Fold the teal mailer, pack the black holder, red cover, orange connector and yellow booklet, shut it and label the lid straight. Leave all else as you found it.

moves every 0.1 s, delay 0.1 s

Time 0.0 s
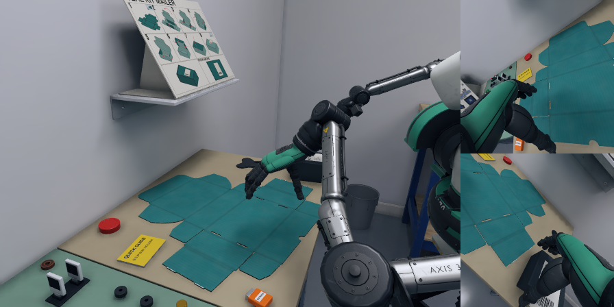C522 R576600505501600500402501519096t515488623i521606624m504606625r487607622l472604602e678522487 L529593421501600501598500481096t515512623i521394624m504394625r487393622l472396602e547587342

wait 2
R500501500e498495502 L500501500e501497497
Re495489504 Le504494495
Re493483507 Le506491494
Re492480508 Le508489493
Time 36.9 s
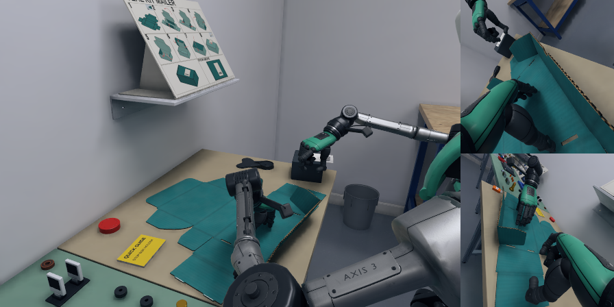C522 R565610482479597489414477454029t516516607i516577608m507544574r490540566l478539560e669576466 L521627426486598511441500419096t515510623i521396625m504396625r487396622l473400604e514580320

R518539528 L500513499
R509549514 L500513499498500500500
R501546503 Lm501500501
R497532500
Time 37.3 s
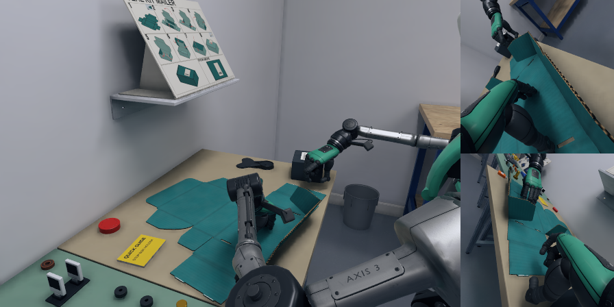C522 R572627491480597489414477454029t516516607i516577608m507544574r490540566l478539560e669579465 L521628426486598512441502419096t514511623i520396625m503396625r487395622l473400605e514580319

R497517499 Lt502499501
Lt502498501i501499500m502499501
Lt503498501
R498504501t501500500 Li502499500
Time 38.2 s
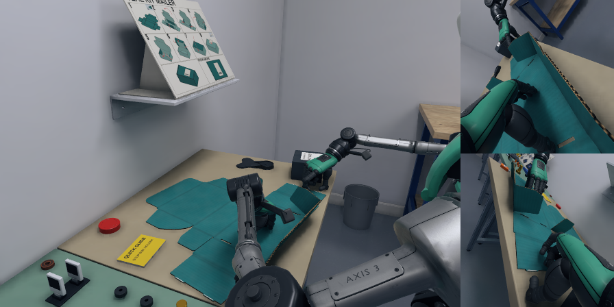C522 R571632490480598490414478454029t516517606i516577608m507544574r490540566l478539560e668582463 L521628427486598513441502419096t514511623i521396625m504396625r487395622l473400604e514580319

R495503491
Rt501499501 L500516499t504495501
R497503497
Rt503500500
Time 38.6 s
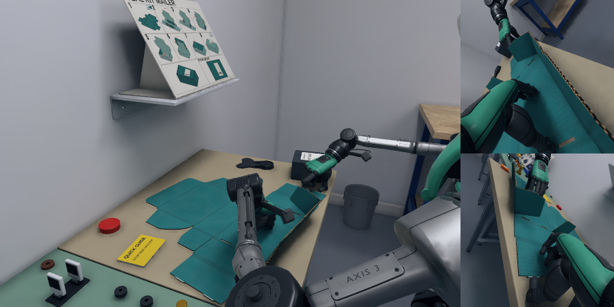C522 R570632488480598490414478454030t514516607i516577608m507544574r490540566l478539560e668582463 L521628427486598513441502419096t515511623i522396625m504396625r487395622l473400604e514580319

Li500499500
Rt504500500 Lm502499501
R497501498
R497496497t504501500
R497489496498500502500
R496483495497500504500t504502499 Li500498499
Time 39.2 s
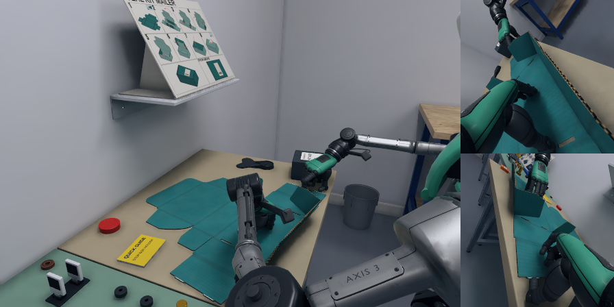C522 R570631487480598490414478453031t515515608i516577608m507544574r490540566l478539560e668582463 L521628427486598513441502419096t515511623i521396625m504396625r487395622l473399604e514580319

R495480493496500506500t505502498
R493478491495500508500t505503498
R492478489495500507500e507497500 Lm501498501
R491481488
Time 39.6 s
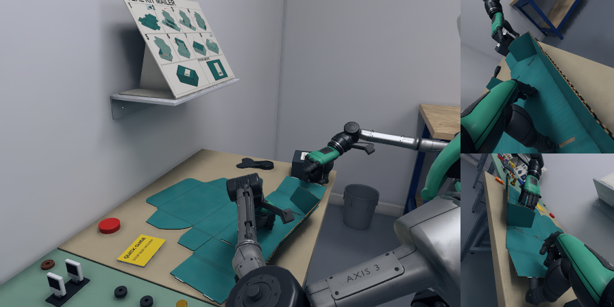C522 R569621486471594485417467455029t515516607i516577608m507544574r490540566l478539560e671581463 L521628427486598513441502419096t515511623i521397625m504396625r487395622l473399604e514580319

R496491494498500502500t505502499 Li500497499
R504505507498501503500 Li500496499
R510519517497501503500t501500500
R511529520498500503500t497499500
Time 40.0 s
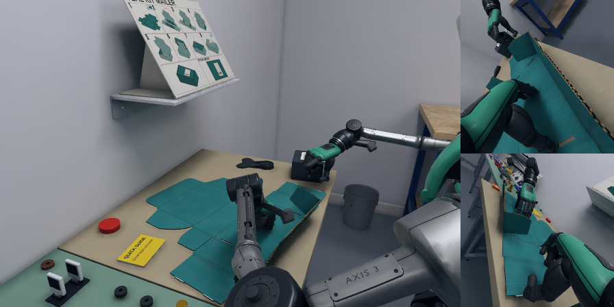C522 R569620486468593484418464456027t520518606i516577608m507544574r490540566l478539560e672580463 L521628426486598513441502419096t515510623i521395624m504395625r487395622l473399604e514580319

R507530514499500500500t496498501
R502524506501500497500
R496514499502500496500 Li499500500
R493507494 Li500501500
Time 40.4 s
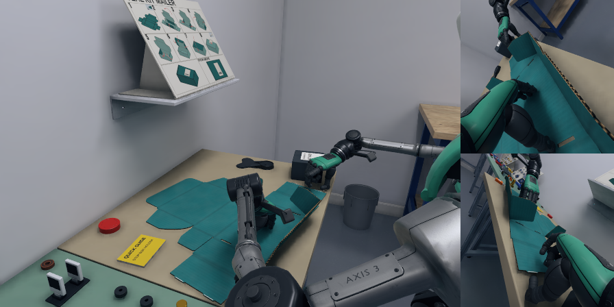C522 R572630489468593483418464456029t516516607i516577608m507544574r490540566l478539560e670584462 L521628426486598513441502419096t515511623i521394624m504395625r487395622l473399604e514580319

R491499491
R490492489
R491489491 Lt504496501i500502501
R493493493t501502499
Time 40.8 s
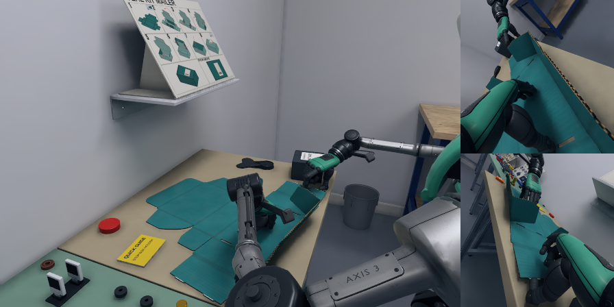C522 R570628486470594485417466455032t514514608i516577608m507544574r490540566l478539560e671583462 L521628427486598513441502419096t515511623i521394624m504396625r487395622l472399604e514580319

R494499495 Lt504495501i500502501
Rt503504498
Rt504504498
R495501496499500500500t504505498
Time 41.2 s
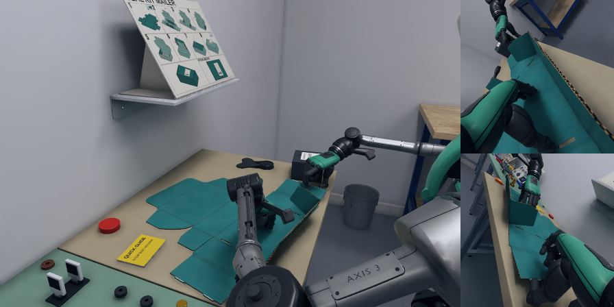C522 R570627486470594485417466455031t513514607i516577608m507544574r490540566l478539560e671583462 L521628427486598513441502419096t515511623i521395625m504396625r487395622l472398604e514581319

R494496495t505504498
R493490493
R492487491t505503499 Li501502501m502497502
R491487489
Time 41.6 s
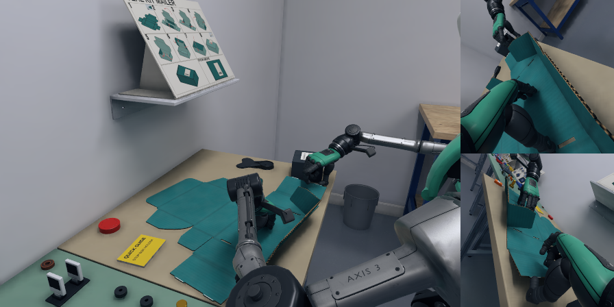C522 R569622485470594485417466455028t515517606i516577608m507544574r490540566l478539560e671582463 L521628427486598513441502419096t515511623i521395625m504396625r487395622l472398604e514580319

R489489488e502495502 Lm502497501
R489491487
R492496490t505501499
R495500496t503500500 Lm501497501
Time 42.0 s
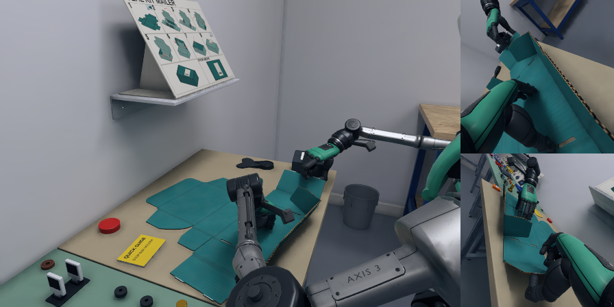C522 R566618481470594484417466455027t518519606i516577608m507544574r490540566l478539560e672580464 L521628427486598513441502419096t515511623i521396625m504396626r487395622l472398604e514580319

Rt501499500
Rt500499500 L500516499i500502501m501497501
Rt499498500
Rt498498500
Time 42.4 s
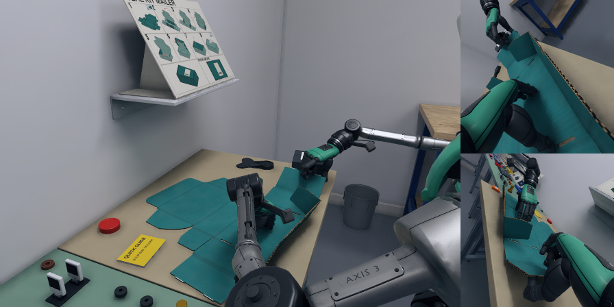C522 R566618481469594484417466455028t519518606i516577608m507544574r490540566l478539560e672580463 L521628426486598513441502419096t515510623i521396625m504395626r487395622l472398604e514580319

R499502502500500499500t498500500i501495500
R499502502501501498500t498501500 Li500502500m501497500
R500503502501501498500t498501500i500495500
R500503502501500498500i500495500
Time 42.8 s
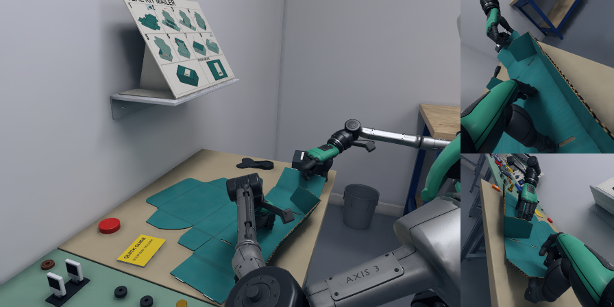C522 R566618481471594485417467456026t517517607i517573608m507544574r490540566l478539560e672580463 L521628427486598513441502419096t515510623i521397625m504395625r487395622l472398604e514580319

R500504502501500497500i501495500 Lt504496500
R500503502501500497500i501495500
R500503502501500497500i500495500
R500503502501500497500i500495500 Lt506496501i500499500
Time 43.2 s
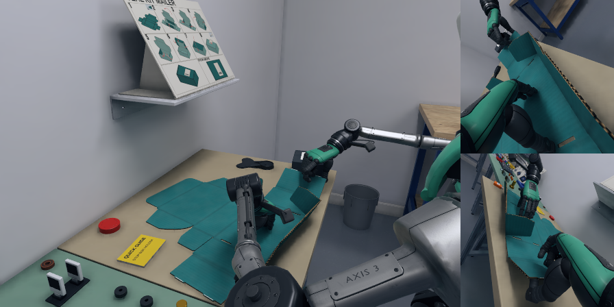C522 R567619481474596487415471455022t516518607i517566608m507544574r490540566l478539560e672579464 L521628427486598513441502419096t515511622i521397625m504395625r487395622l472398604e514580319

R500503502501500497500i500495500
R500503502501500498500i501495500 Lt504495501
R500503501501500498500i501495500
R501503501501500497500i501495500
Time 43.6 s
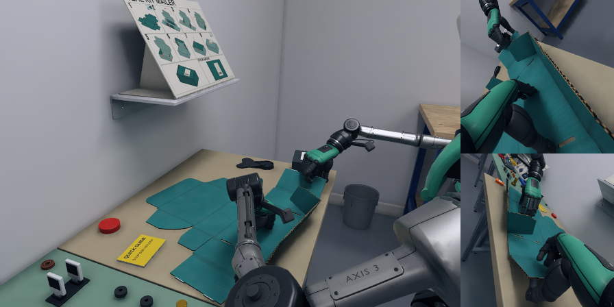C522 R567620481477596488415474455020t516518607i518561608m507544574r490540566l478539560e672579464 L521628427486598513441502419096t515511622i521396625m504395625r487395622l472398604e514580319

R501503502501500497500i500495500
R500503502501500497500i500495500 Lm501498501
R500502502501500498500i500495500
R500502502501500498500t501501500i500500499
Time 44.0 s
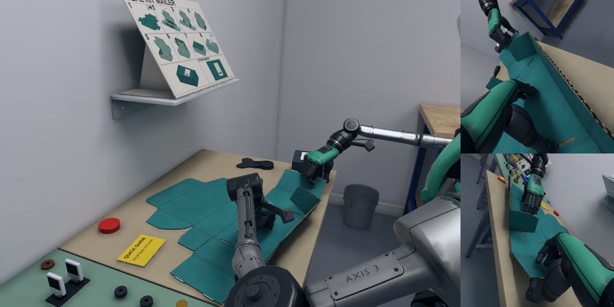C522 R568621481481598490414478454016t516518607i519554608m507544574r490540566l478539560e672578465 L521628427486598513441502419096t515511622i521396625m504395625r487395622l472398604e514580319

Rt501506499i501497498m500500499r500500499l500500499
Rt501512497i502493494m500500497r500500497l500500497
Rt502516495i503487492l501500497
Rt502513495i502490493m500500497r500500497
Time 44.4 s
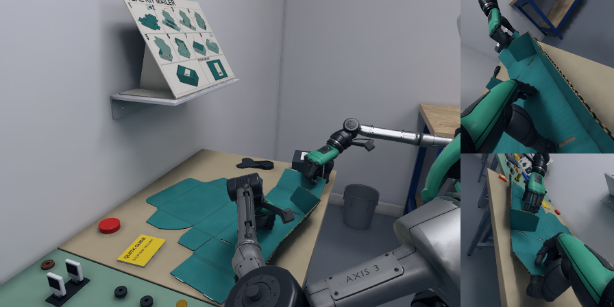C522 R569621482481598491414479454005t517526605i521549604m507544572r490540564l478540558e672578465 L521628427486598513441502419096t515511622i521396625m504395625r487395622l472398604e514580319

R496495498501500497500t501512496i501490497m500500497r500500497l501501498
R493485491503500493500t501511495i502489496m500500497l501500498
R487479483505500490500t502512493i503487494m500500497r500500497l500500498
R481480476505500490500t502512491i503486491m500500497r500500497l500500498
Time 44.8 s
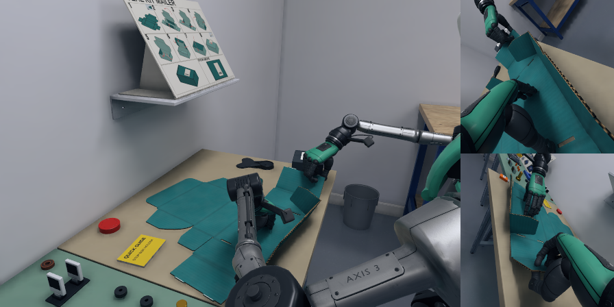C522 R568617479487599493413485454000t516532608i520548606m507544569r490540561l479540555e671577466 L521628427486598513441502419096t515511622i521396625m504395625r487395622l472398604e514580319

R477485471504501491500i503486489m500500497l500500498 Li501501500
R476488468503501493500t502510491m500500497r500501498l500501498
R474490467502500496500 Li501500500
R474490467500500498500i503485487m500500498r499501498l500501498
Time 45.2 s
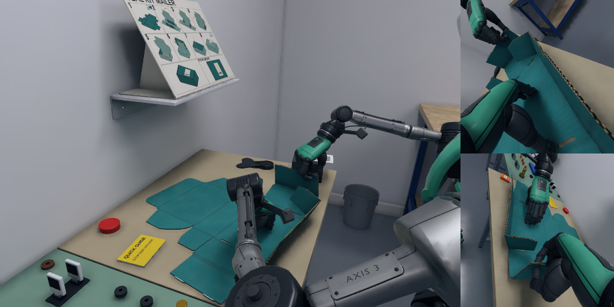C522 R560610468498600500412498453000t515533608i520549608m507545564r491540558l479541553e663576468 L521628427486598513441502419096t515512622i521397625m504396625r487395622l472398604e514580319

R473490467499500500500
R473492467498501502500 Lt504495501i501499500
R472494467497501504500t505508494i504482484r500502499l500501499
R473496469496501506500 Li501499500
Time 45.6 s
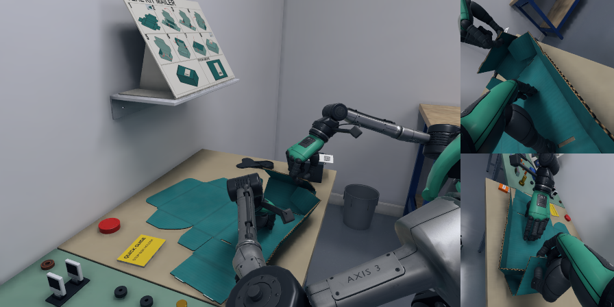C522 R551606454498600500412498453000t514535604i519553611m507545563r490541556l478541551e653577468 L521628427486598513441502419096t515511622i521396625m504396625r487395622l472398604e514580319

R478498476496500505500t505504499i505480482
R487501488t505509498i504482485
hold
hold
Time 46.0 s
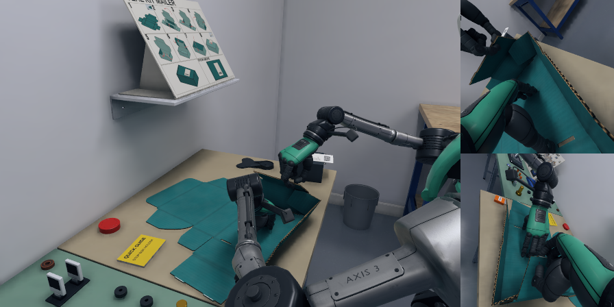C522 R544604446493600497412492453000t514537601i519553611m507545563r490543556l478542550e647580466 L521628426485598513441502419096t515511622i521396625m504395625r487395622l472398604e514580319

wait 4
Lm501499501
hold
hold
hold
Rt505508499i504483486
Rt504503501i502491490m500499502r500499502l501499502
Rt502491504i499508496m500499506r500498506l501499503
Rt502484505i498517497m499499510r500497506l501497506
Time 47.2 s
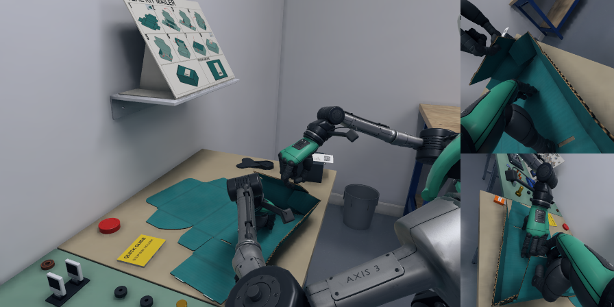C522 R544604446493600496412492453000t515538601i520554610m507544564r490542557l478541552e647580466 L521628426486598513441502419096t515511622i521396625m504395625r487395622l472398604e514580319

Rt502483506i497520498m499500509r500499507l501498507
Rt501487504i497518499l500499505
Rt501491501i499507500m500500502r500501503
Rt500497499i500501500l500500501
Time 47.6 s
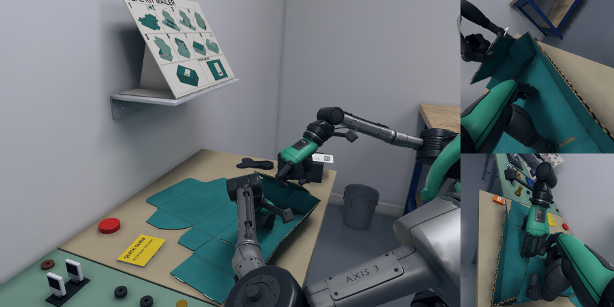C522 R544604446492600496412491453026t517519607i516576607m506544574r490540565l479539559e647580466 L521628427486598513441502419096t515511622i521396625m504395625r487395622l472398604e514580319

Rt499501499i500498500r500500501
Ri500498500
R499499502t500502500
R501487504
